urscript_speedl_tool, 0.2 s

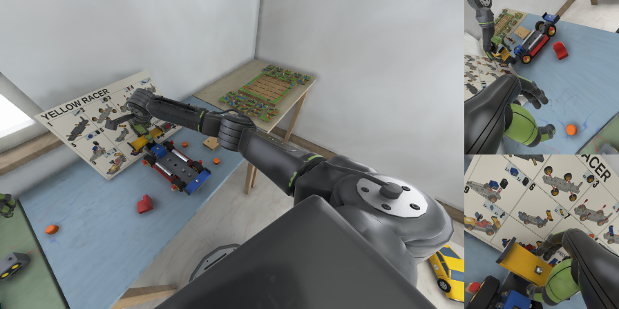R -359 462 461, -1 100 1, -80 -1 60, 49, tips 14 14 124, 24 78 125, 6 78 125, -10 41 60, -22 40 54. L -595 403 118, -1 100 0, -79 -1 -61, 34, tips 16 -22 125, 24 -72 126, 6 -72 125, -10 -40 66, -22 -39 60. Base. Camera 582, 0 78 62, 100 0 0

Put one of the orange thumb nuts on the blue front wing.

speedl(in_tool([0.000, 0.000, 0.000, 0.00, 0.00, 0.00]), a=5) # right
rq_move(125) # right
set_thumb([0.000, 0.000, 0.000]) # right
set_index([0.000, 0.000, 0.000]) # right
set_middle([0.000, 0.000, 0.000]) # right
set_ring([0.000, 0.010, 0.001]) # right
set_little([0.000, 0.007, 0.011]) # right
speedl(in_tool([0.000, 0.000, 0.000, 0.00, 0.00, 0.00]), a=5) # left
rq_move(164) # left
set_thumb([0.000, 0.000, 0.000]) # left
set_index([0.000, 0.000, 0.000]) # left
set_middle([0.000, 0.000, 0.000]) # left
set_ring([0.000, 0.000, 0.000]) # left
set_little([0.000, 0.000, 0.000]) # left
set_base([0.000, 0.000, 0.00])
